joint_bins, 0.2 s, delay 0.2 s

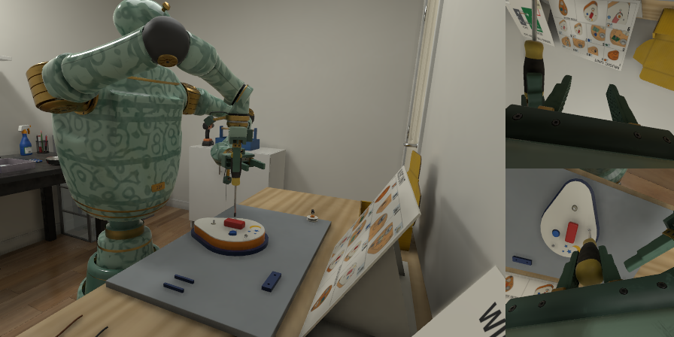R joints 118 -1 -108 96 133 -84 84, 393 68 983, -1 0 -100, -51 86 0, 29. L joints 77 69 -125 141 -44 -69 -45, 407 171 968, 87 -49 -6, 49 87 0, 56. Torso joints 304. Base. Camera 795 -705 1150, -40 90 -19, 91 42 4

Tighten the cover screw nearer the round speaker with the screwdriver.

114 131 142 129 122 108 53 44 128 128 128 128 128 128 128 131 128 128 128 128
